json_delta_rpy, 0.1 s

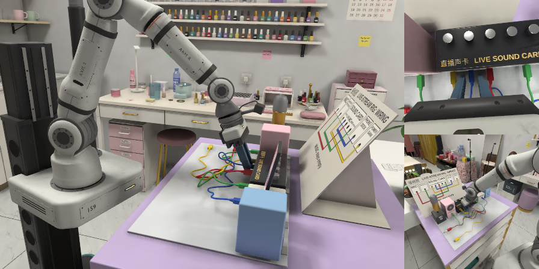R 543 219 55, 39 11 -91, 28 -96 0, 26. Camera 857 -530 412, -50 80 -32, 84 54 3

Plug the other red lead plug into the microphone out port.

{"arm": {"position": {"x": -1.8, "y": 0.0, "z": 1.7}}}
